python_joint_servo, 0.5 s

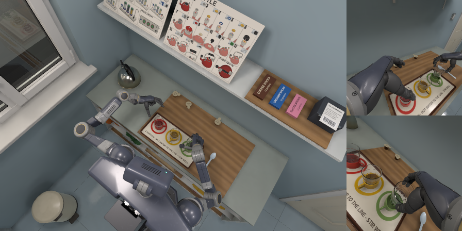R joints 23 43 -61 111 27 -87 39, 466 1 967, 2 19 -98, 94 33 8, 61, tips 15 8 124, 24 84 125, 6 84 125, -10 43 56, -22 41 51. L joints 89 84 -78 94 129 -63 -6, 454 302 1093, -5 -65 -76, -96 23 -14, 92, tips 15 7 125, 24 -100 126, 7 -100 125, -10 -40 66, -22 -39 60. Torso joints 579. Base. Camera -9 -112 2347, 36 22 -91, 61 -79 5
right.servo_j([0.407, 0.755, -1.059, 1.945, 0.475, -1.515, 0.679])
right.gripper.move(0.061)
right.move_thumb(0.015, 0.008, 0.124)
right.move_index(0.024, 0.084, 0.125)
right.move_middle(0.006, 0.084, 0.125)
right.move_ring(-0.010, 0.043, 0.056)
right.move_little(-0.022, 0.041, 0.051)
left.servo_j([1.559, 1.459, -1.369, 1.633, 2.257, -1.097, -0.105])
left.gripper.move(0.092)
left.move_thumb(0.015, 0.007, 0.125)
left.move_index(0.024, -0.100, 0.126)
left.move_middle(0.007, -0.100, 0.125)
left.move_ring(-0.010, -0.040, 0.066)
left.move_little(-0.022, -0.039, 0.060)
torso.move(0.579)
base.move(0.000, 0.000, 0.000)

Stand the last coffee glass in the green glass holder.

right.servo_j([0.422, 0.722, -1.080, 1.942, 0.450, -1.491, 0.667])
right.gripper.move(0.046)
right.move_thumb(0.015, 0.026, 0.122)
right.move_index(0.023, 0.074, 0.124)
right.move_middle(0.006, 0.077, 0.124)
left.servo_j([1.559, 1.459, -1.370, 1.635, 2.256, -1.096, -0.104])
left.move_ring(-0.010, -0.041, 0.066)
